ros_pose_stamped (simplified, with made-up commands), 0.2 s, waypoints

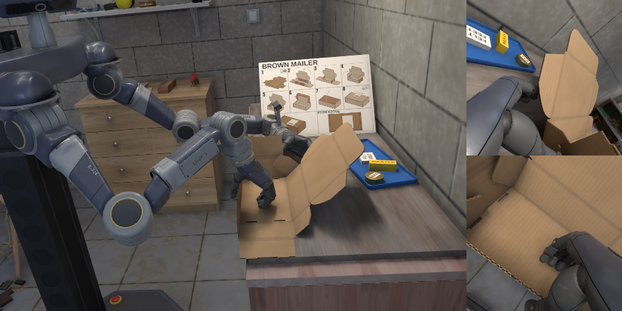R 521 -81 865, -35 14 -92, 93 14 -33, 59, tips 15 5 124, 21 79 125, 4 80 123, -11 79 120, -28 82 109. L 668 85 897, -21 -97 -16, -98 20 6, 96, tips 17 10 123, 21 -104 125, 4 -106 125, -13 -107 122, -28 -104 102. Base. Camera 570 -968 1390, -8 91 -41, 99 5 -9
right_pose: {position: {x: 0.5210, y: -0.0812, z: 0.8649}, orientation: {x: -0.651, y: -0.733, z: 0.066, w: 0.182}}
right_gripper: {position: 0.0588}
right_thumb: {thumb_x: 0.0153, thumb_y: 0.0054, thumb_z: 0.1244}
right_index: {index_x: 0.0208, index_y: 0.0787, index_z: 0.1255}
right_middle: {middle_x: 0.0041, middle_y: 0.0797, middle_z: 0.1230}
right_ring: {ring_x: -0.0113, ring_y: 0.0785, ring_z: 0.1200}
right_little: {little_x: -0.0275, little_y: 0.0819, little_z: 0.1091}
left_pose: {position: {x: 0.6680, y: 0.0854, z: 0.8969}, orientation: {x: 0.495, y: -0.576, z: 0.393, w: 0.518}}
left_gripper: {position: 0.0960}
left_thumb: {thumb_x: 0.0173, thumb_y: 0.0104, thumb_z: 0.1230}
left_index: {index_x: 0.0211, index_y: -0.1045, index_z: 0.1246}
left_middle: {middle_x: 0.0038, middle_y: -0.1059, middle_z: 0.1251}
left_ring: {ring_x: -0.0127, ring_y: -0.1068, ring_z: 0.1216}
left_little: {little_x: -0.0283, little_y: -0.1045, little_z: 0.1022}
base: {forward: 0.0000, left: 0.0000, turn_left: 0.000}

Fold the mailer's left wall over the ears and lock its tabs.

right_pose: {position: {x: 0.5162, y: -0.0826, z: 0.8470}, orientation: {x: -0.651, y: -0.727, z: 0.084, w: 0.202}}
right_gripper: {position: 0.0622}
right_thumb: {thumb_x: 0.0149, thumb_y: 0.0079, thumb_z: 0.1250}
right_index: {index_x: 0.0208, index_y: 0.0851, index_z: 0.1259}
right_middle: {middle_x: 0.0041, middle_y: 0.0851, middle_z: 0.1250}
right_ring: {ring_x: -0.0124, ring_y: 0.0811, ring_z: 0.1215}
right_little: {little_x: -0.0276, little_y: 0.0819, little_z: 0.1091}
left_pose: {position: {x: 0.6708, y: 0.0759, z: 0.8963}, orientation: {x: 0.475, y: -0.579, z: 0.382, w: 0.542}}
left_thumb: {thumb_x: 0.0184, thumb_y: 0.0080, thumb_z: 0.1237}
left_index: {index_x: 0.0211, index_y: -0.1062, index_z: 0.1244}
left_middle: {middle_x: 0.0039, middle_y: -0.1061, middle_z: 0.1251}
left_ring: {ring_x: -0.0126, ring_y: -0.1070, ring_z: 0.1213}
left_little: {little_x: -0.0282, little_y: -0.1047, little_z: 0.1022}
base: {forward: 0.0001, left: 0.0000, turn_left: 0.000}
